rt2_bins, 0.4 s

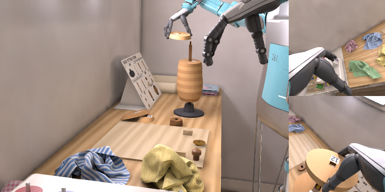R 291 -713 1185, -6 27 -96, 100 -5 -8, 96, tips 14 -14 122, 21 101 126, 4 99 126. L 409 319 1203, 0 0 -100, -100 0 0, 96, tips 15 12 123, 21 -106 124, 4 -106 125. Base. Camera 685 982 1289, -13 -96 -24, -99 13 2

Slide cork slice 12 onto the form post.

0 95 132 123 128 128 128 31 129 128 128 128 128 128 127 129 128 128 128 128 128 128 128 0 128 128 128 128 128 128 128 128 128 128 128 128
